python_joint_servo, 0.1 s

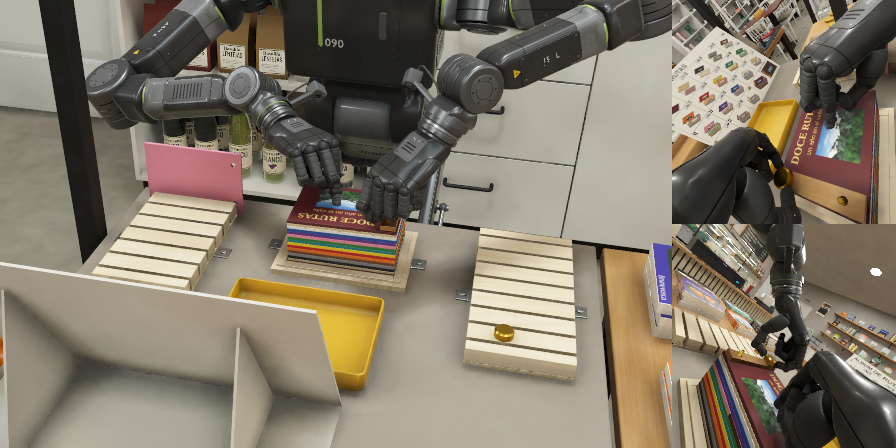R joints 66 32 -66 118 -151 43 -142, 497 58 884, 36 44 -82, 52 64 57, 0, tips 21 44 80, 17 48 125, 6 44 74, -10 40 66, -22 38 59. L joints 124 47 -121 105 97 -38 12, 535 152 885, 0 -1 -100, -73 69 -1, 13, tips 17 -27 106, 17 -66 107, 7 -43 74, -10 -40 66, -21 -39 60. Torso joints 188. Camera 1547 304 1531, -82 -19 -54, -24 97 2
right.servo_j([1.144, 0.562, -1.156, 2.059, -2.633, 0.755, -2.476])
right.gripper.move(0.000)
right.move_thumb(0.021, 0.044, 0.080)
right.move_index(0.017, 0.048, 0.125)
right.move_middle(0.006, 0.044, 0.074)
right.move_ring(-0.010, 0.040, 0.066)
right.move_little(-0.022, 0.038, 0.059)
left.servo_j([2.169, 0.825, -2.103, 1.827, 1.693, -0.670, 0.202])
left.gripper.move(0.013)
left.move_thumb(0.017, -0.027, 0.106)
left.move_index(0.017, -0.066, 0.107)
left.move_middle(0.007, -0.043, 0.074)
left.move_ring(-0.010, -0.040, 0.066)
left.move_little(-0.021, -0.039, 0.060)
torso.move(0.188)

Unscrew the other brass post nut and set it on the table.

right.servo_j([1.129, 0.555, -1.179, 2.034, -2.638, 0.760, -2.484])
right.move_index(0.021, 0.031, 0.116)
right.move_ring(-0.010, 0.040, 0.067)
left.servo_j([2.170, 0.826, -2.101, 1.824, 1.698, -0.672, 0.197])
left.gripper.move(0.000)
left.move_thumb(0.018, -0.037, 0.102)
left.move_index(0.019, -0.055, 0.102)
left.move_middle(0.007, -0.043, 0.071)
left.move_ring(-0.010, -0.040, 0.063)
left.move_little(-0.021, -0.039, 0.057)
torso.move(0.187)
